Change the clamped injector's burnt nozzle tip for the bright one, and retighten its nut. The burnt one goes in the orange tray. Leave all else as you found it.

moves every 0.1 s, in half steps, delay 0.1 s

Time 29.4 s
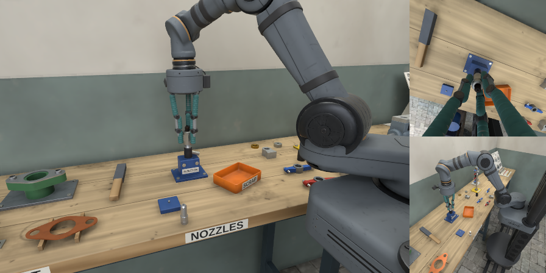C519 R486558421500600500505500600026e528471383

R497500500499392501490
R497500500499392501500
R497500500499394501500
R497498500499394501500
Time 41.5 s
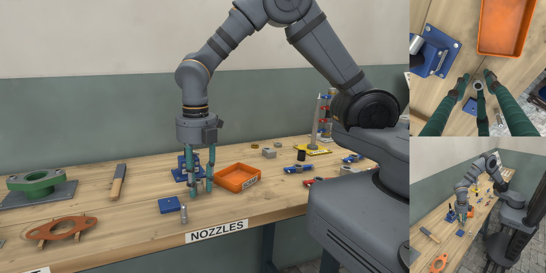C519 R493583394500600500600500504042e541475386

R498418507507520510500
R497422514510530516500
R497432520510532516500
R497440528508532517500
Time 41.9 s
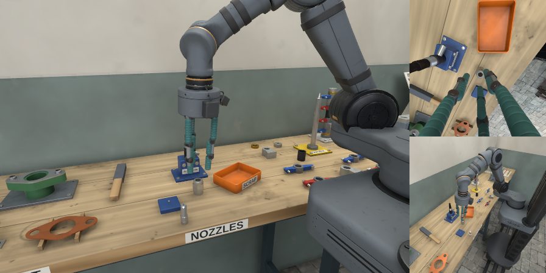C519 R493566395493600505599508490042e551467384

R495448532507532519500
R496452537507532519500
R495454541505532520500
R493456548504530521500
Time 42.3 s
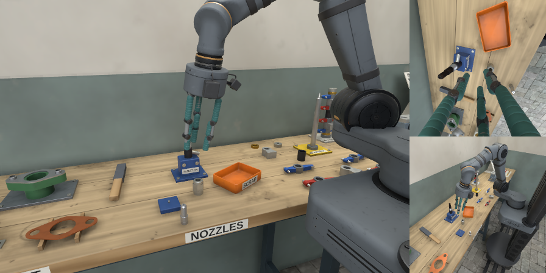C519 R493554402481597514592522467042e562463384

R493460556504530521500
R493472554502526517500
R491486545501518513500
R491496531503510509500
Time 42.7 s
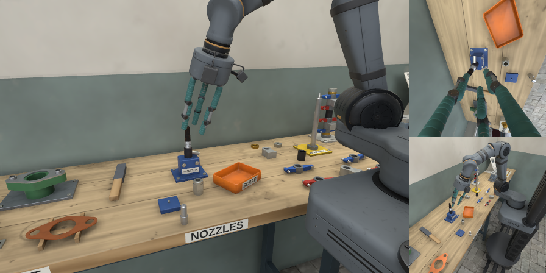C519 R492545413471593521578536449042e568462385

R497500514501504504500
hold
hold
R499504499500500500490
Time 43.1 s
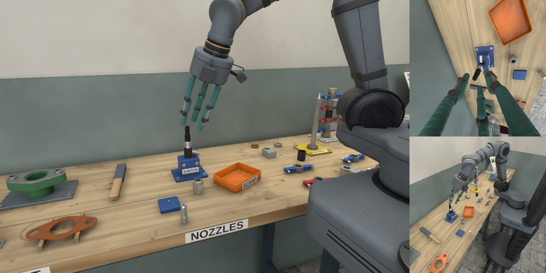C519 R491545418468592523574539446042e569462386

R493520504
R487536510
R484540512
R486536511
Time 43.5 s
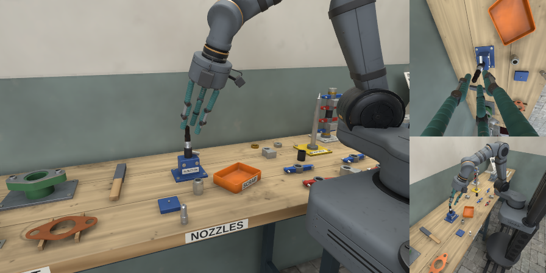C519 R489549419468592523574539446032e566463387

R491520505
R499506501
hold
R501500499500500500476
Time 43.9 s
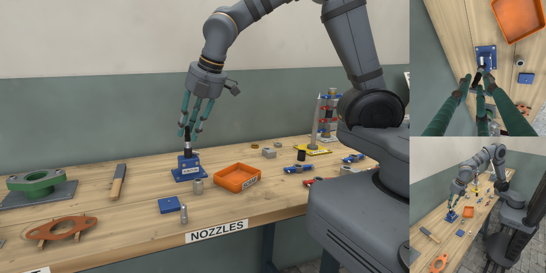C519 R487554420468592523574539446032e563464388

R500500500
hold
hold
hold
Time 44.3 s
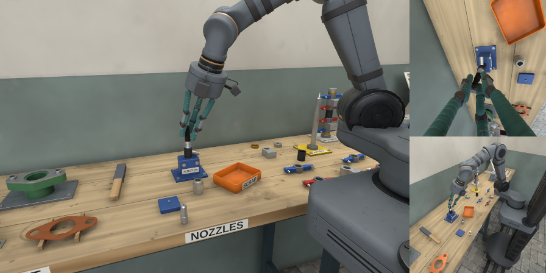C519 R487554420468592523574539446020e563464388

hold
hold
hold
hold
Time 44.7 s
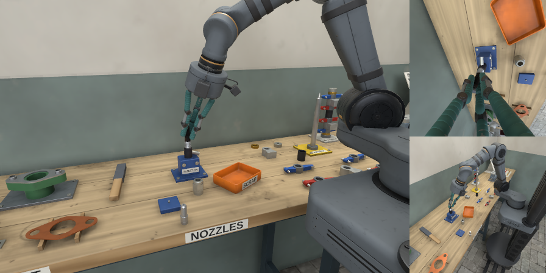C519 R487554420468592523574539446016e563464388

hold
R503486497
R511476495
R541482485499502499500
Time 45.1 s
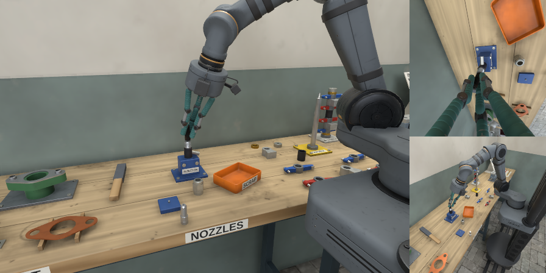C519 R487552420468592523574539446016e564464388

R568500479497504497500
R584514475496506496500
R587526472494508494500
R584536472495508491500
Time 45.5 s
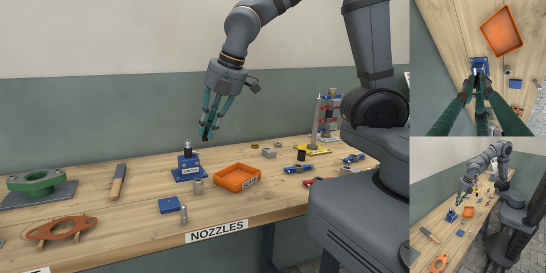C519 R502553415471593523573537442016e575461385

R581544472495508491500
R574552476496508493500
R564556480494506494500
R540550487496504496500
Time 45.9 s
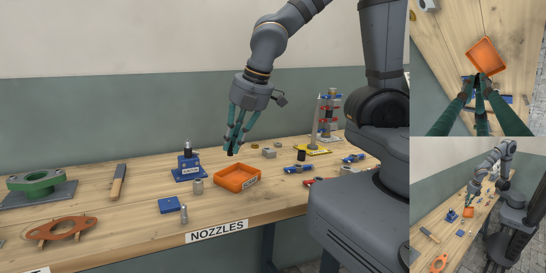C519 R519563409476595521571532437016e584460383

R519538493497504497500
R507522496
hold
hold
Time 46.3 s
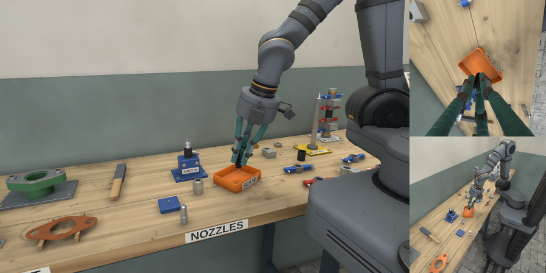C519 R523570408478595520570530435016e582460384

hold
R499518501
R499536501
R500540500e474514508
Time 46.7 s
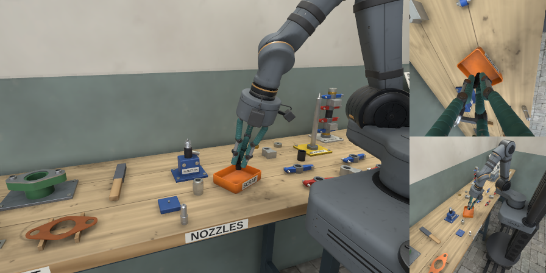C519 R523573408478596520570530435016e581460384

R500534500e481518507
R501526499e487514504
R499518499e491510503
R500508500
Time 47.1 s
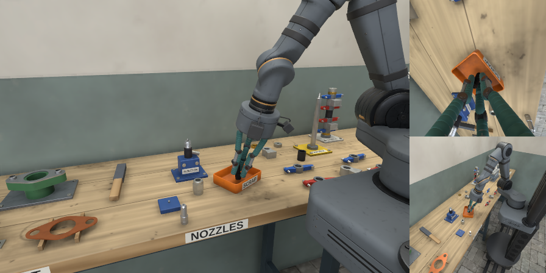C519 R523580408478595520570530435016e576464385

R501502499
hold
hold
R500500500500500500519
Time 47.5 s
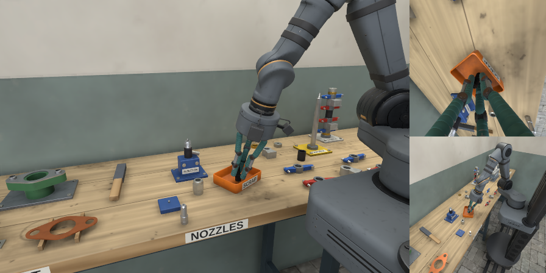C519 R523581408478595520570530435016e575464385

hold
hold
hold
hold
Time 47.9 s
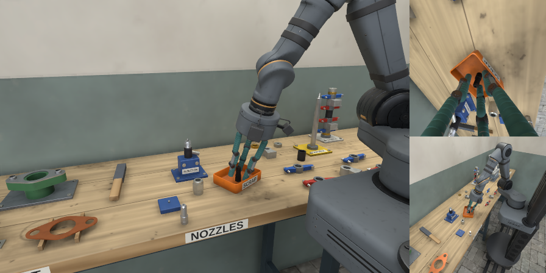C519 R523581408478595520570530435035e576464385

hold
R500494500
R499470501
R494446497500500500504
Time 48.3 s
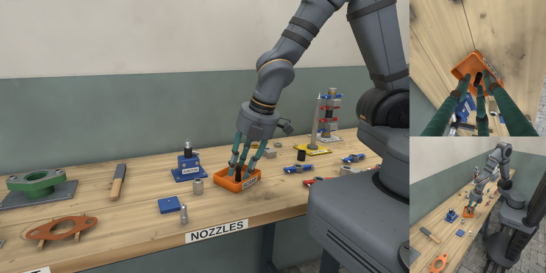C519 R523579408478595520570530435035e576464385

R478440474
R460444450500498497500
R448460434500490494500
R444478429499480490500
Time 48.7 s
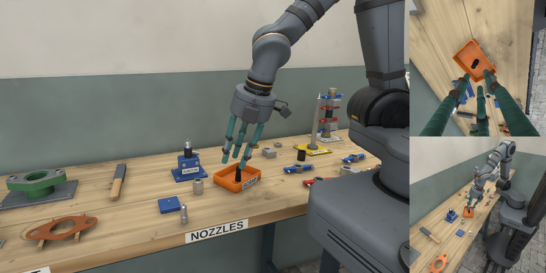C519 R517567401478596520571529436039e581461383

R448490437497472486500
R455496444497468486500
R460498450496468487500
R463500450496468487500
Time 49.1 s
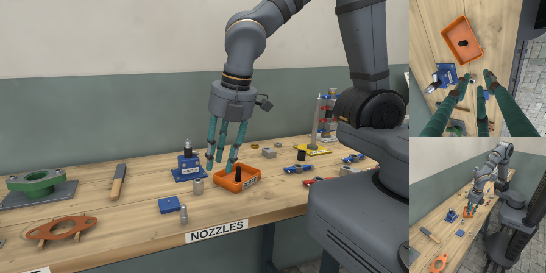C519 R506565387485598514586520452039e570462380

R463502453496468487500
R463504455496466487500
R463506453493466487500
R463506450493466490500
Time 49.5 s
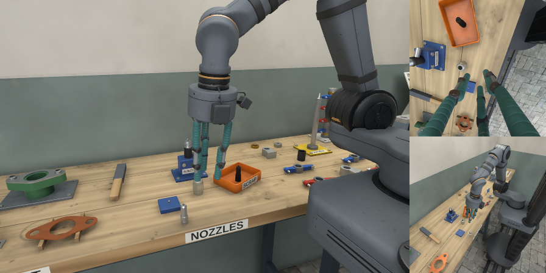C519 R498565377492599508596509475039e558464377

R462510448493468490500
R460512450493470490500
R464514457493476493500
R475516468494484497500
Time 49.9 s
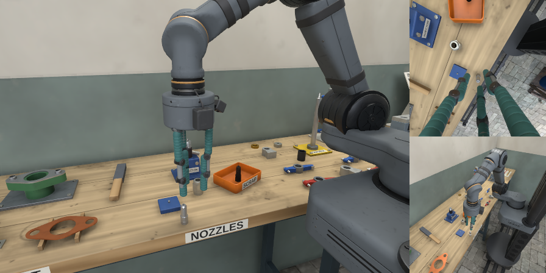C519 R490567366499600501600501498039e544468372

R488510484497492500500
hold
hold
hold
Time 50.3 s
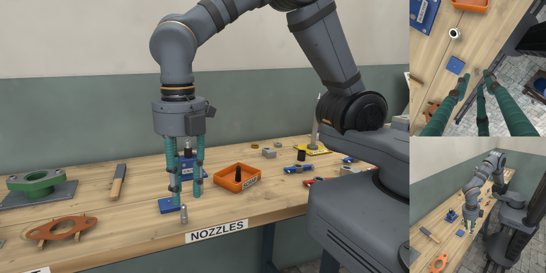C519 R487569363500600500600500503039e539470371

R497524500500500500490
R494548500
R496554501
R499544501
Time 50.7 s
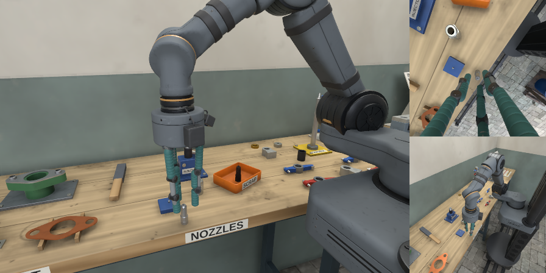C519 R486576363501600500600499503031e537472370

R501524501
hold
hold
R499500499500500500478
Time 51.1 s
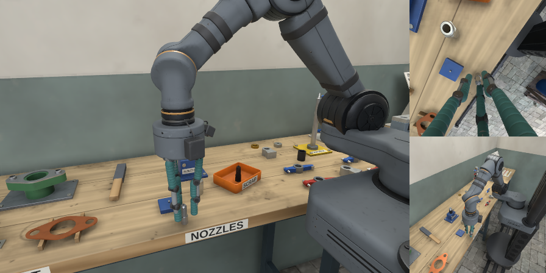C519 R486580363500600500600500503029e535474370

hold
R500500500
hold
hold
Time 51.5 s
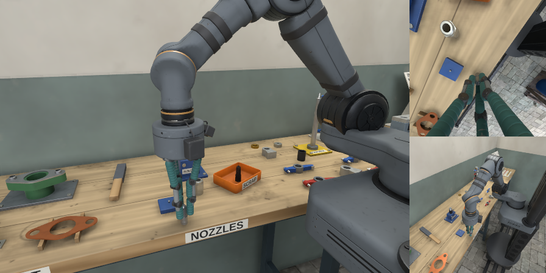C519 R486580363500600500600500503013e535474370

hold
hold
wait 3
R500472500
R500442503
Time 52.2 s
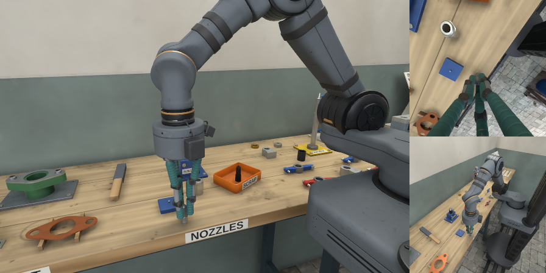C519 R486580363500600500600500503012e535474370

R500422517
R498418532
R497428555
R498440574
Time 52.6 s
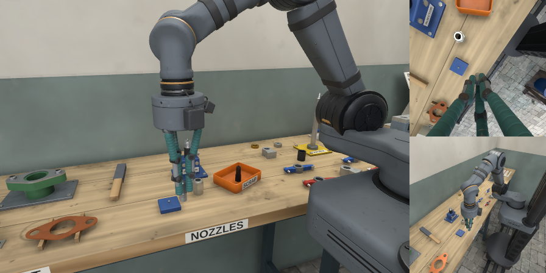C519 R486565366500600500600500503012e540469372

R498452585
R498460590
R498468593
R498472593
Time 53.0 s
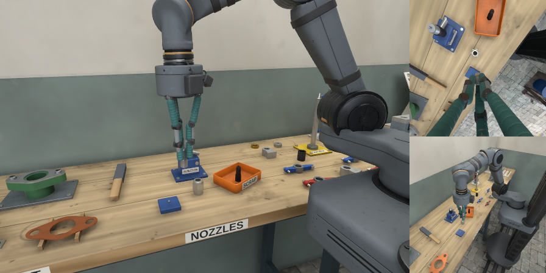C519 R486553384500600499600500503012e543468379

R497476595
R497480595
R497486595501500501500
R497492589
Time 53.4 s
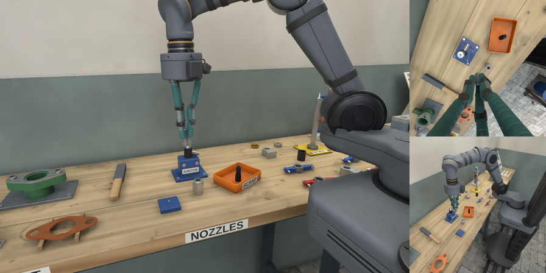C519 R486548405501600499600499503012e541470388

R500498569
R499504545
R498504521
hold
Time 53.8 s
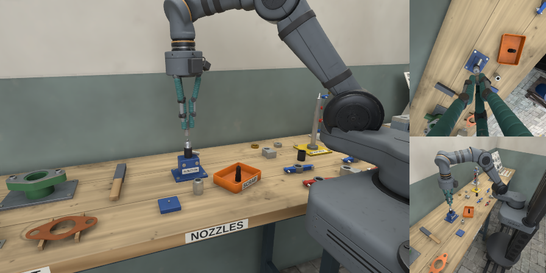C519 R486547420500600499600500503012e539473395

hold
hold
R501508499
R503518500
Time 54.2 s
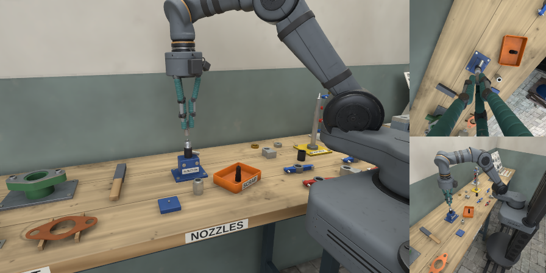C519 R486547421500600500600500503012e539473395

R501518499
R500514500
R500512500
R500512500
